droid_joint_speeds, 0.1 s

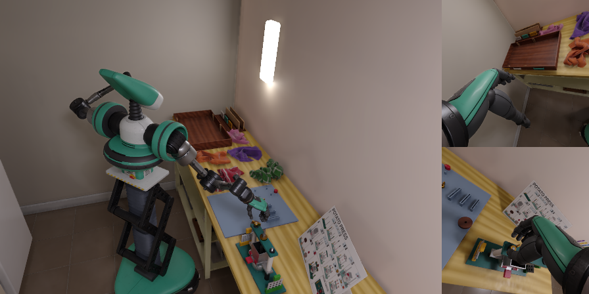R joints 24 27 105 112 2 -113 -61, 21 -678 1064, -1 -1 -100, 66 -75 0, 29, tips 15 25 124, 21 69 125, 4 69 125, -12 69 122, -28 71 109. L joints 30 81 -1 129 78 -89 38, 394 314 1250, 0 0 -100, -100 0 0, 96, tips 15 12 123, 21 -106 124, 4 -106 125, -13 -107 122, -28 -104 102. Torso joints 389. Base. Camera -959 -1011 2044, 75 41 -52, 50 -86 4

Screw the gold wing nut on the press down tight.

[-0.85, -0.07, -0.01, -0.13, 0.92, -0.09, 0.42, 0.70, 0.000, 0.000, 0.000, 0.000, 0.000, 0.000, 0.000, 0.000, 0.000, 0.000, 0.000, 0.000, 0.000, 0.000, 0.000, -0.05, 0.02, 0.08, 0.02, 0.03, 0.00, 0.01, 0.00, 0.000, 0.000, 0.000, 0.000, 0.000, 0.000, 0.000, 0.000, 0.000, 0.000, 0.000, 0.000, 0.000, 0.000, 0.000, -0.003, 0.000, 0.000, 0.00]
